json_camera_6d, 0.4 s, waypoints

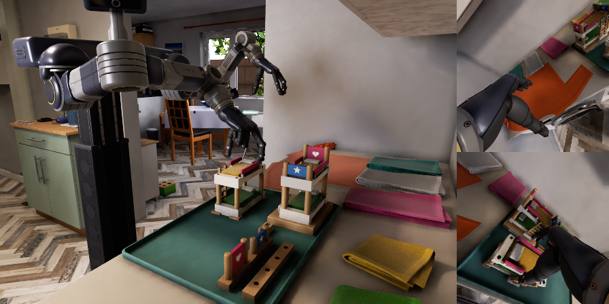R 44 8 855, -1 98 22, 84 12 -52, 89, tips 15 -5 124, 24 99 125, 7 98 126, -10 42 58, -22 41 53. L 159 -244 1212, 0 97 25, -84 -13 53, 96, tips 15 12 123, 21 -106 124, 4 -106 125, -13 -107 122, -28 -104 102. Base. Camera 374, -1 -97 -25
{"right": {"position": [0.044, 0.008, 0.855], "rotation": [0.538, -0.180, 0.823, 0.843, 0.121, -0.525], "gripper": 0.089, "thumb": [0.015, -0.005, 0.124], "index": [0.024, 0.099, 0.125], "middle": [0.007, 0.098, 0.126], "ring": [-0.010, 0.042, 0.058], "little": [-0.022, 0.041, 0.053]}, "left": {"position": [0.159, -0.244, 1.212], "rotation": [-0.542, 0.210, -0.813, -0.840, -0.131, 0.526], "gripper": 0.096, "thumb": [0.015, 0.012, 0.123], "index": [0.021, -0.106, 0.124], "middle": [0.004, -0.106, 0.125], "ring": [-0.013, -0.107, 0.122], "little": [-0.028, -0.104, 0.102]}, "base": [0.000, 0.000, 0.000]}

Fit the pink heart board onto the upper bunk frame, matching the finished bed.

{"right": {"position": [0.045, 0.002, 0.853], "rotation": [0.537, -0.185, 0.823, 0.843, 0.120, -0.524], "gripper": 0.095, "thumb": [0.015, -0.008, 0.124], "index": [0.024, 0.101, 0.126], "middle": [0.007, 0.102, 0.125], "ring": [-0.010, 0.041, 0.063], "little": [-0.021, 0.039, 0.058]}, "left": {"position": [0.158, -0.244, 1.212], "rotation": [-0.542, 0.211, -0.813, -0.840, -0.130, 0.527], "gripper": 0.096, "thumb": [0.015, 0.012, 0.123], "index": [0.021, -0.106, 0.124], "middle": [0.004, -0.106, 0.125], "ring": [-0.013, -0.107, 0.122], "little": [-0.028, -0.104, 0.102]}, "base": [0.000, -0.001, -0.001]}
